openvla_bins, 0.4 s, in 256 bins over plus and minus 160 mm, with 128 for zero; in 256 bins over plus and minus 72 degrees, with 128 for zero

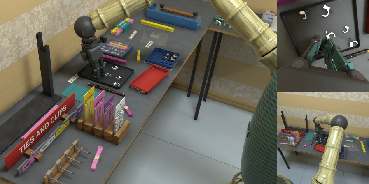R -174 -91 1444, 14 70 70, 56 53 -64, 19. Base. Camera 841, 8 -79 -60

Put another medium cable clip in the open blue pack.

130 117 121 128 129 128 30 128 128 128
